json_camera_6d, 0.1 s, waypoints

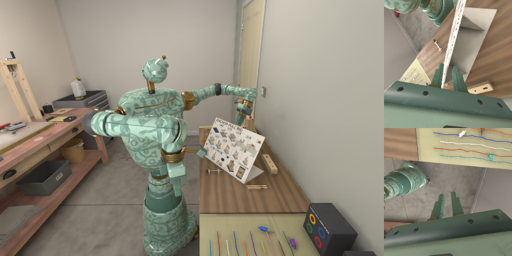R -48 196 571, 5 91 41, 28 39 -88, 17. L 308 -30 1178, -37 92 11, 74 22 64, 22. Base. Camera 765, -5 -91 -41
{"right": {"position": [-0.048, 0.196, 0.571], "rotation": [0.960, -0.157, 0.232, 0.276, 0.385, -0.881], "gripper": 0.017}, "left": {"position": [0.308, -0.030, 1.178], "rotation": [-0.564, -0.316, 0.763, 0.738, 0.221, 0.638], "gripper": 0.022}, "base": [0.000, 0.000, 0.000]}

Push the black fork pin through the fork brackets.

{"right": {"position": [-0.048, 0.197, 0.571], "rotation": [0.959, -0.158, 0.234, 0.278, 0.388, -0.879], "gripper": 0.017}, "left": {"position": [0.302, -0.013, 1.180], "rotation": [-0.564, -0.319, 0.762, 0.738, 0.219, 0.638], "gripper": 0.022}, "base": [0.000, 0.000, 0.000]}
